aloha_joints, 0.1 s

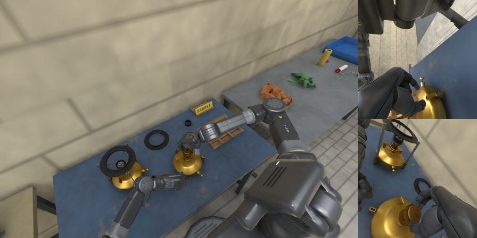R joints 91 39 -94 118 58 -63 57, 438 -55 168, 0 0 -100, 86 51 0, 34, tips 14 21 124, 24 71 125, 6 69 125, -10 43 56, -22 42 51. L joints 46 48 -63 112 108 -55 -115, 358 46 94, 40 -58 -71, 79 61 -6, 15, tips 15 -26 125, 15 -68 125, 7 -43 74, -10 -40 66, -22 -39 60. Torso joints 363. Base. Camera 38 205 939, 59 -33 -74, -54 -84 -5
[0.809, 0.844, -1.094, 1.953, 1.892, -0.954, -2.013, 0.15, 0.015, -0.026, 0.125, 0.015, -0.068, 0.125, 0.007, -0.043, 0.074, -0.010, -0.040, 0.066, -0.022, -0.039, 0.060, 1.581, 0.681, -1.649, 2.059, 1.010, -1.102, 0.997, 0.35, 0.014, 0.021, 0.124, 0.024, 0.071, 0.125, 0.006, 0.069, 0.125, -0.010, 0.043, 0.056, -0.022, 0.042, 0.051, 0.363, 0.000, 0.000, 0.000]

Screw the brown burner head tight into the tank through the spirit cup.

[0.809, 0.845, -1.094, 1.954, 1.893, -0.954, -2.013, 0.16, 0.015, -0.026, 0.125, 0.015, -0.067, 0.125, 0.007, -0.043, 0.074, -0.010, -0.040, 0.065, -0.021, -0.039, 0.060, 1.564, 0.573, -1.631, 2.081, 0.890, -1.407, 1.445, 0.20, 0.016, 0.032, 0.122, 0.023, 0.064, 0.124, 0.006, 0.063, 0.123, -0.011, 0.043, 0.056, -0.022, 0.042, 0.051, 0.363, 0.000, 0.000, 0.000]
